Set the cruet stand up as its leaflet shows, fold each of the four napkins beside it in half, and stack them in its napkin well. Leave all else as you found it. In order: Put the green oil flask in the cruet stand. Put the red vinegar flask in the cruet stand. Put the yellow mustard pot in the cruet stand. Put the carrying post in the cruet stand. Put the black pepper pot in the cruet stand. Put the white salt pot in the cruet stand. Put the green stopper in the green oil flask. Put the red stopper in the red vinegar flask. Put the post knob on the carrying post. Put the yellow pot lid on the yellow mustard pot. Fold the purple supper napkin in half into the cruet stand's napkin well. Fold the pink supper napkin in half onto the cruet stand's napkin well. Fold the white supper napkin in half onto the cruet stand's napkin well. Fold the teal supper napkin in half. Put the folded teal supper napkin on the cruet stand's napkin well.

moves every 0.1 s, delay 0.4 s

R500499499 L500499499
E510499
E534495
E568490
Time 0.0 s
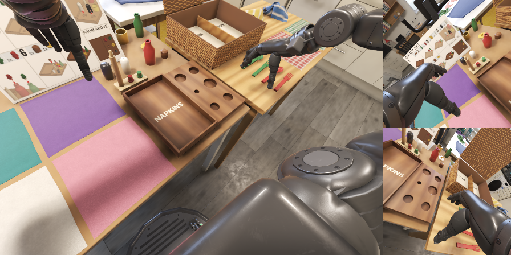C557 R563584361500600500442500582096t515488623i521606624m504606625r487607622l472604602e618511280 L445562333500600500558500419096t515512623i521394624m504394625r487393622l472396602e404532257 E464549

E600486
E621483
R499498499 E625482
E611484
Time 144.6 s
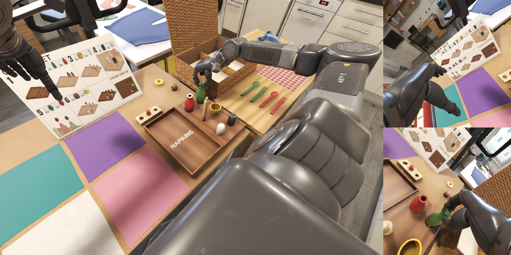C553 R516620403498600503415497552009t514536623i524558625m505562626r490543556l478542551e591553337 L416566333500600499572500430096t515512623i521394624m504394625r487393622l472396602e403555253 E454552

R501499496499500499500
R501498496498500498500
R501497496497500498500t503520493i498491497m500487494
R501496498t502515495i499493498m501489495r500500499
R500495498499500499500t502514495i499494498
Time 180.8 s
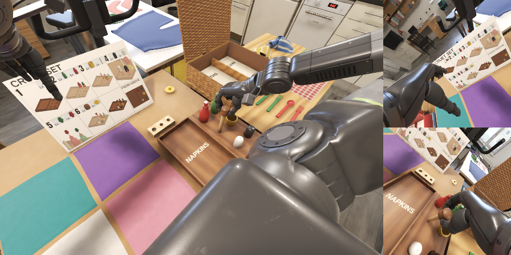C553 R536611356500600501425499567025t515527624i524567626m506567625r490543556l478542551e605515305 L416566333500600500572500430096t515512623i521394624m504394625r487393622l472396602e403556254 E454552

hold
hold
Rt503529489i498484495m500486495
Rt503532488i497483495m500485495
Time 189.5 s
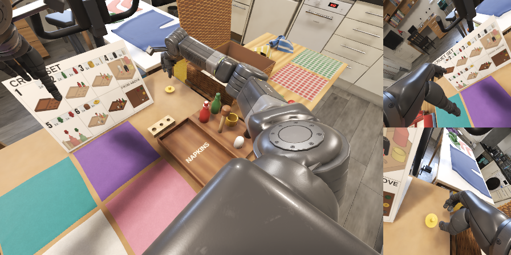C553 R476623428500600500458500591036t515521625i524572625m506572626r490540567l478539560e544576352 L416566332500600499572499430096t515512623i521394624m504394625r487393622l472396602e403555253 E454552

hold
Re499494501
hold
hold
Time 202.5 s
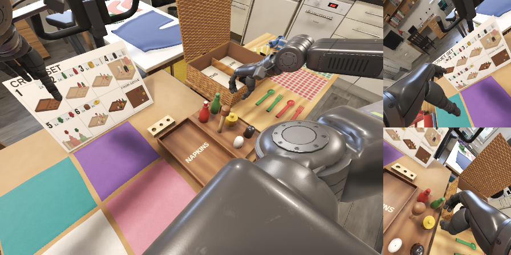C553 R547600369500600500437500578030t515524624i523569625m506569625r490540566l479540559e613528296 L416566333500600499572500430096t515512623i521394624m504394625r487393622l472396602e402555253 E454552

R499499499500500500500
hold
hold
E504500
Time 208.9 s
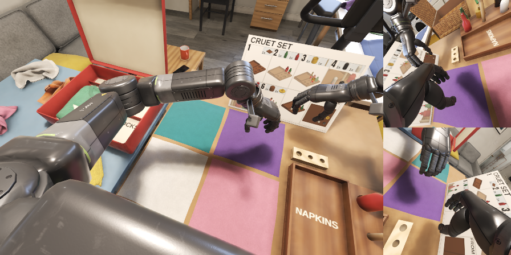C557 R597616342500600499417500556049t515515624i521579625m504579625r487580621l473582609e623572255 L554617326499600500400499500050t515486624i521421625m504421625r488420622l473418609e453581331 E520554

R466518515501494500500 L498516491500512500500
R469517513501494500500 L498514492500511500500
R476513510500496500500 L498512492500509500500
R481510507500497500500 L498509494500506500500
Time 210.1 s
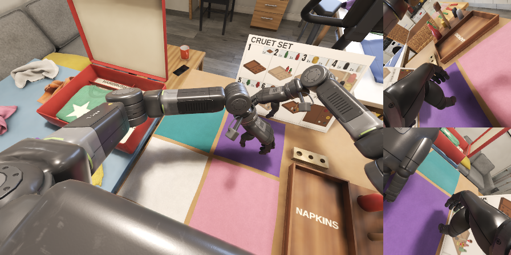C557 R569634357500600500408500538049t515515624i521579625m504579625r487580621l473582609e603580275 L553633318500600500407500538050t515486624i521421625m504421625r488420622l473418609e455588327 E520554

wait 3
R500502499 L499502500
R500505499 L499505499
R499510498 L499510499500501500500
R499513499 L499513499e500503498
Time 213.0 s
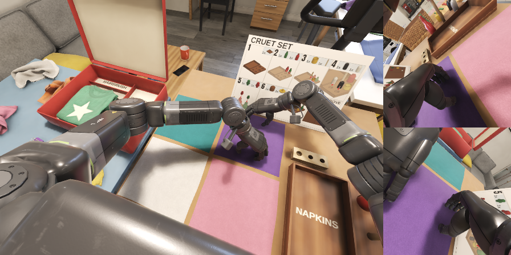C557 R569648357500600500408500539049t515515624i521579625m504579625r487580621l473582609e599586276 L553648319501600500408501539050t515486624i521421625m504421625r488420622l473418609e455594324 E520554

Rt500499500
Rm500502500
hold
Rt500501500i500499500m499500500r500495500l500495500 Lt500499500i500501500r500505500l500505500
Rt501513499i499494500m500496500r500493500l500494500 Lt501486499i500507500m500503500r500507500l500507500
Rt502525495i499487498m500493499 L499502500t502473495i500513498m500507499
Rt503534491i499482497m500491498 Lt503464491i499518497m500509498
Rt504538486i500480495m500487497r500496500l500496500 Lt503465486i499522494m500512497r500505500l500504500
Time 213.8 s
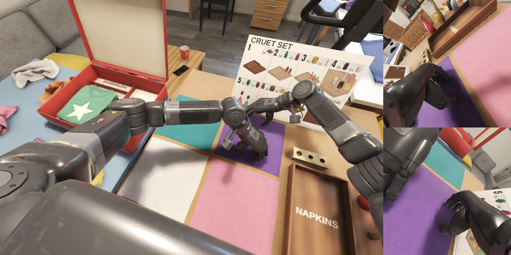C557 R569648357500600500408500539049t515514624i521579625m504579625r487580621l473582609e599586276 L553648319501600500408501539050t515486624i521421625m504421625r488420622l473418609e455594324 E520554

Rt498486503i500506501m500498501r500501500l500500499 L498502500t498517504i500496501m500499501r500499500l500499500
Rt497477508i500509503m500498502r500498500l500498500 Lt497521508i501493503m500496502r500502500l500503500
Rt497475508i500510503 L498501499t497525509i501489504m500497503l500501500
R500503498t499494502i500502502m500498502r500496500l500496500 L499503499t499507502i500494502m500499502r500505500l500505500
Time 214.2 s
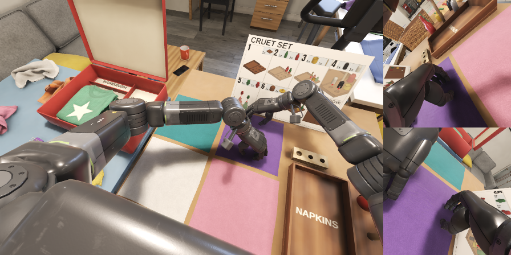C557 R569648357500600500408500539022t517534621i521568624m504575624r487574622l473576609e599586276 L553648318501600499408501539020t517463621i521430624m504427624r488426622l473424609e455594324 E520554

Rt500505499i500498500m501500500r500494500l500494500 Lt500498500i500499500m500501500r500506500l500506500
Rt501514497i500494499m500498499 L499503500t501492498i500503499m500502499r500506500
R501504498t501517496i500493498m500497499r500496500l500496500
Rt502521493i500488497m500495499 Lt501484495i500508498m500504499
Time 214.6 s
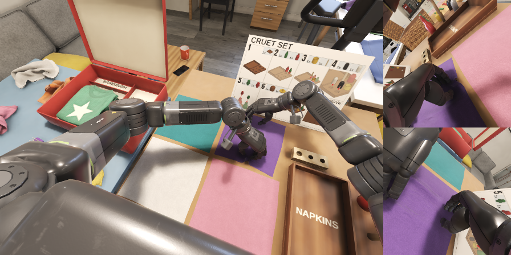C557 R569648357500600500408500539025t515529623i521568625m504570625r487572622l472574609e599586275 L553648318501600500408501539023t515469623i521434625m504429625r488428622l472427609e455594324 E520554

Rt502520491i500485496m500493498r500498500l500498500 Lt502477490i499513496m500507498
R500499499500500500500t501512495i500489497r500498500l500498500 L500499499500500500500t502477490i499515496m500507498
Rt501507497m500493499r500497500l500497500 Li500512497m500506499r500501500l500502500
Rt501506498i500492498r500497500l500497500 Lt502491496i500510497m500505499r500502500l500503500
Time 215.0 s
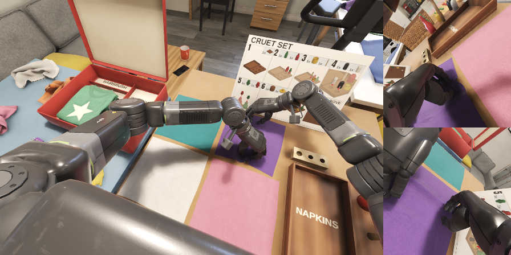C557 R569648357499600500408499539013t516539621i520567625m504568624r487566622l472568609e599586276 L553648319501600500408501539018t516465622i521434624m504430624r488435622l472433609e455594324 E520554

Rt501508497m500497500r500497500l500497500 Lt502491496i500512496m500504500r500503500l500504500
Ri499491498m500497500r500497500l500497500 Lt502490496i499513496m500504500r500504500l500504500
Rt499480507i500504502m500503503r500499500l500499500 Lt499523508i500496502m500497503r500501500l500501500
Rt499477507i500508502m500506503r500505500l500505500 Lt499525508i500493502m500494503r500496500l500495500
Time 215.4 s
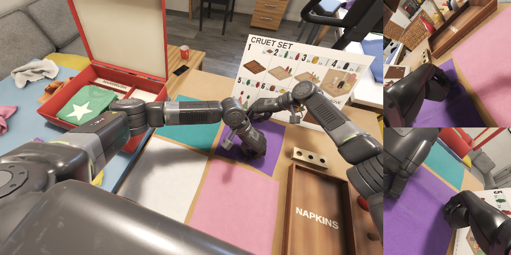C557 R569648357499600500408499539000t516550617i521559623m504562623r487564622l472565609e599586275 L553648318501600499408501539000t516447616i520441623m504438622r488436622l472433609e455594323 E520554

Rt499479505i500510502m500506502
Ri500510501m500505500 Li500492501m500496501
Rt500494501m500503500 Lt500505501
Rt500495500m500501500 Lt500504500i500496500
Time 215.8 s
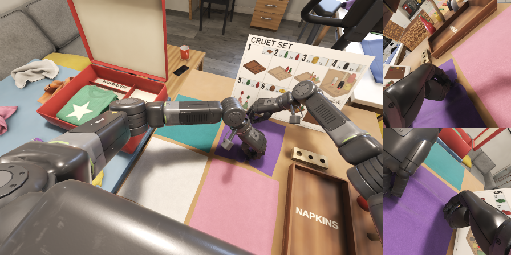C557 R568648357499600500408499539000t516549619i521558624m504559623r487560622l472562609e599586275 L553648318501600499408501539000t516449618i521441624m504441623r488439622l472438609e455594324 E520554

Rt500495501 Lt499505501
Ri500500501
Lt499505501i500500501
R500498499500500499500i500499500 Li500502500
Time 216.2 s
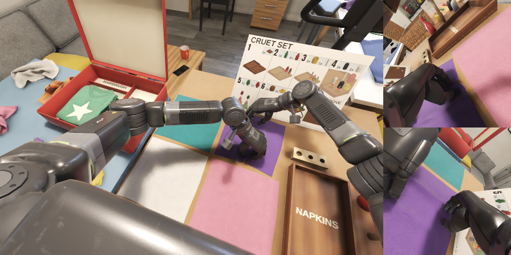C557 R568647357499600500408499539022t515530624i521568625m504566625r487566622l472567609e599586275 L553648318501600499408501539020t515469624i521433625m504435625r488435622l472432609e455594324 E520554

R501496498i500499500 Li500503500
R502494497499500498500t500493500i500505499m500506500r500506500l500506500
R504494497t500490499i500510499m500512500r500512500l500512500 Li500502500
R505495497500500498500t500486499i500514499m500516500r500516500l500515500
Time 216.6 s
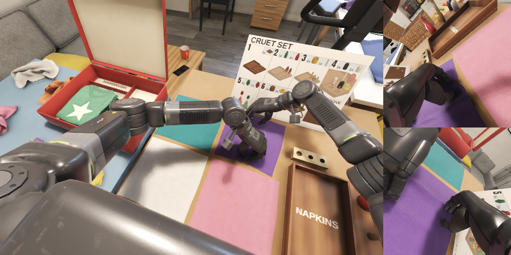C557 R568647357499600500408499539024t515527624i521568626m504566625r487566622l472568609e599586275 L553648318501600499408501539022t515471624i521432626m504435625r488434622l472432609e455594324 E520554

R506497497500500498500t500484500i500516500m500517500r500518500l501518500
R506498497t500484500i500516500m500516500r500516500l501515498
R506499497r500511500
R505499497t500501500i500498500m500499500r500499500l500498501
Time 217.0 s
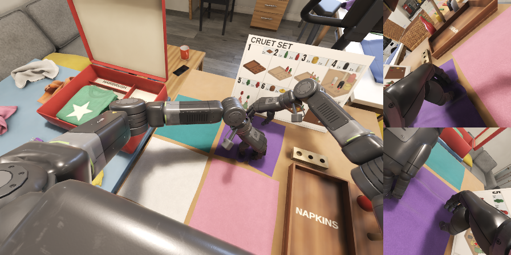C557 R570646356501600499408502539039t515519624i521574625m504574625r487574622l472576609e600585275 L553648318501600499408501539022t515472624i521434626m504435625r488434622l472432609e455594324 E520554

Rt500499500i501500500m500501500r500501500l500499501
Rt500498500i500502500m500502500r500502500l500501500
Rl500504499
Li500501499
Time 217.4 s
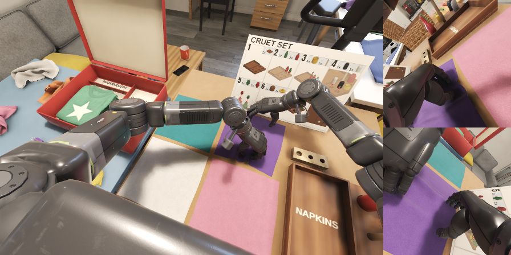C557 R573646355503600499408503539074t515502624i521592625m504591625r487592622l473593608e602584274 L553648318501600499408501539023t515472624i521434626m504435625r488434622l472432609e455594324 E520554

hold
hold
hold
R499500500 L498501500501500501500i500499501
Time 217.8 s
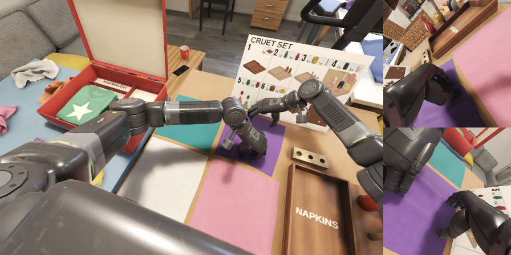C557 R573646355503600499408503539076t515501624i521593625m504592625r487593622l473593608e602585273 L553648318501600499408501539022t515472624i521435625m504435625r488434622l472432609e455594324 E520554

R499503500 L498502500502500503500
R499505499 L499503500502500504500
R500506499 L499503500502500505500m500501500
R500505499 L498503500502500505500t500499500
R500505499 Lt500497500i500499500
R500505499499500499500
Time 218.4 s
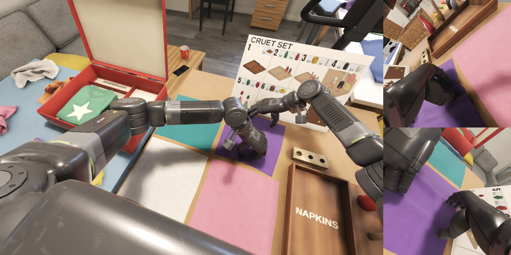C557 R573647355503600499408503539076t515501624i521593625m504592625r487593622l473593608e602585274 L553648318499600501408499539024t515474625i521435625m504434625r488434622l472432609e456594324 E520554

R500504499
Rm499501501
R501503499
hold
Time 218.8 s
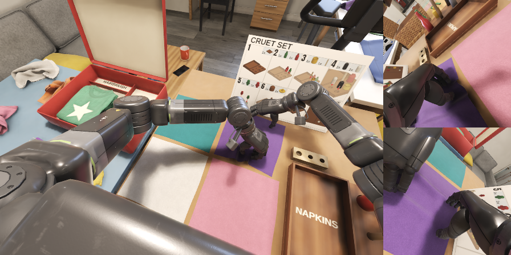C557 R573648355502600500408502539076t515501624i521593625m505592624r487593622l473593608e601586274 L554648319495600502408494539023t515473625i521435625m504434625r488434622l472432609e458592325 E520554

Lm499501500
Rm499502502 L497502501
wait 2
L498503500m501500500
Rm498502501
Rt500506500i500494500m499495500r500495500l500494501
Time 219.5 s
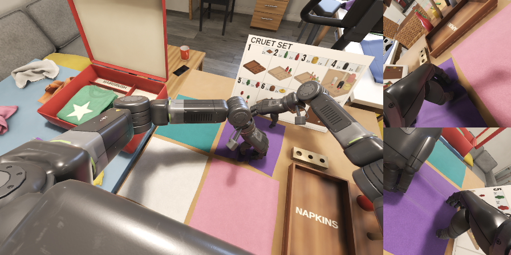C557 R573647355502600500408502538076t515501624i521593625m504592625r487593622l473593608e601585274 L553648319495600502408494539022t515472625i521434625m504435625r488434622l472432609e458592325 E520554

R500503499t500512500i500488500m499489500r500489500l500489501
Rt500513500i500488500m500488500r500489500l500488501 Li500501501
Rt500512500i500488500m500496500r500488500
Rt500511500i500489500m500502500r500489500l499493499
R503503497i500495500r500495500l500497500 Li500502500
Rt500502500i500495500r500495500l500496500
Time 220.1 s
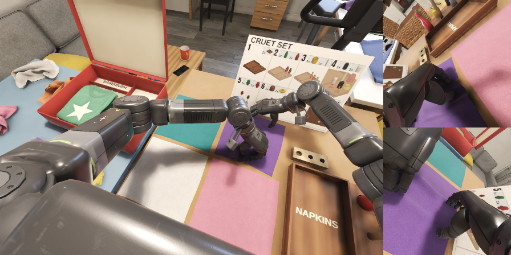C557 R573647355502600500408502538068t515506624i521587625m504591625r487588622l473586610e601585274 L553648319495600502408494539022t515472625i521434625m504435625r488434622l472432609e458592325 E520554

R501502498498500498500t500502500
Rt501508498i500493499m500496500r500501500l500503500 Li500501499
R500503498t502525493i500485497m500490500l500503500
Rt504539484i500478493m500484498r500502500l500502500 L498503500
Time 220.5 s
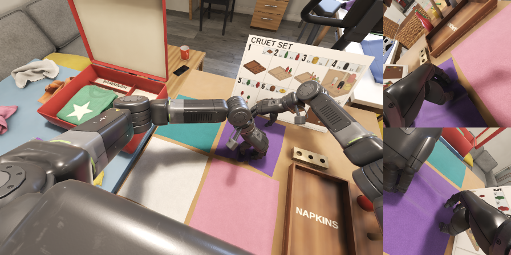C557 R573647355502600500408502538047t515520624i521575625m504590625r487575622l472576609e601585274 L554647318495600502408494539022t515472625i521434626m504435625r488434622l472432609e458592325 E520554

Rt499494502i500502501m500499501
R502502497t500500501i500498500m500495500r500496500l500496500
R502502497t498475508i500514503m500487501r500497500l500497500 Li500502500
Rt499485503m500483501
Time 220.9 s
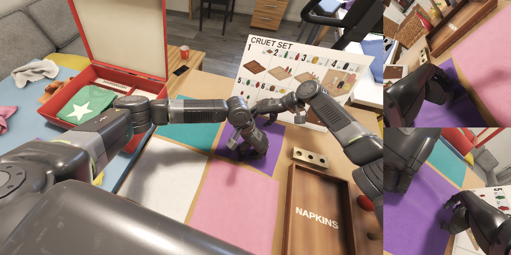C557 R573647355503600499408503538035t516529623i521568624m504590625r487575622l472577610e601585274 L553648318495600502408494539022t515472625i521434625m504435625r488434622l472432609e458592325 E520554

Rm500481500
R502504497i500503501m500484499
Rm500488498
hold
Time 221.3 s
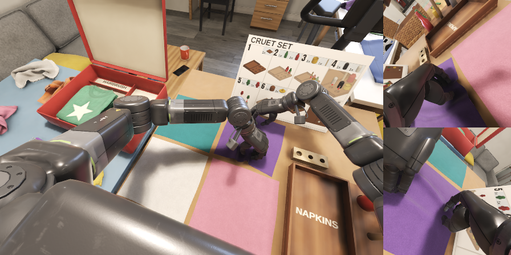C557 R573647355503600499408503538022t516536622i521563624m504584625r487573622l472575610e601585274 L553648318494600502408494539022t515472625i521434625m504435625r488434622l472432609e458592325 E520554

hold
Rm500504500
Rm500508501
Rm500508501
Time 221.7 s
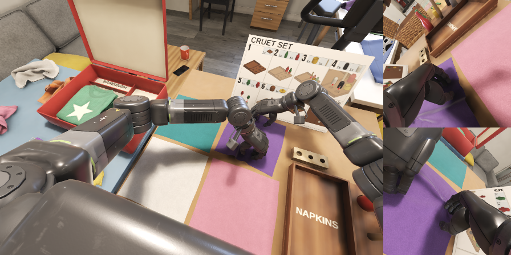C557 R572647355503600499408503538032t515522624i521571625m504568626r487572622l472574610e601585274 L554648318495600502408494539022t515472625i521434625m504435625r488434622l472432609e458592325 E520554

Li499502499
hold
Rt500501500i500498500m500499500r500499500
Rt500505500i500494500m500495500r500494500l500496500 Lm500499500
